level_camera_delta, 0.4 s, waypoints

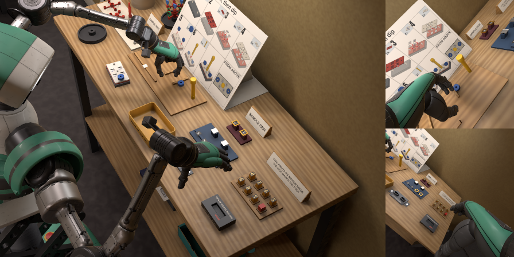R 32 1030 770, 0 100 0, 79 0 61, 96, tips 15 -12 123, 21 106 124, 4 106 125, -13 107 122, -28 104 102. L -69 1226 1355, -2 100 -1, -98 -2 -19, 34, tips 15 -22 125, 24 -71 126, 6 -71 126, -10 -40 66, -22 -39 60. Base. Camera 1292, 1 75 67, 100 -1 0

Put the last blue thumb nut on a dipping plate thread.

R500500500500500500500 L543512495501484500501t500500500i500500500m500500500r500500500l500500500 B500500500
